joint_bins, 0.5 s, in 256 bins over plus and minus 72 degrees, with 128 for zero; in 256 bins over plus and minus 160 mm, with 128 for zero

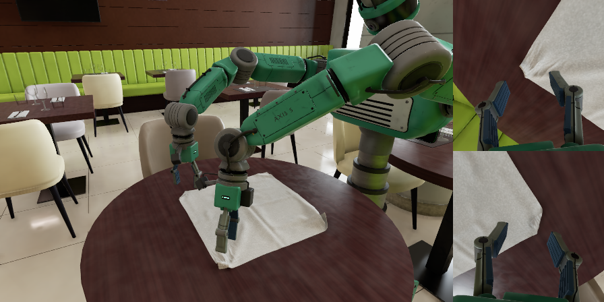R joints 100 7 50 53 -56 -68 -11, 663 -151 805, 0 0 -100, 71 -70 0, 58. L joints 109 0 35 65 -61 -56 6, 662 148 806, 20 21 -96, -68 -68 -29, 58. Torso joints 238. Base. Camera 857 576 1219, -39 -84 -38, -91 42 -1

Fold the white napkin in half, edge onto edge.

129 128 127 134 126 132 129 39 120 134 135 116 138 121 114 77 128 128 128 128
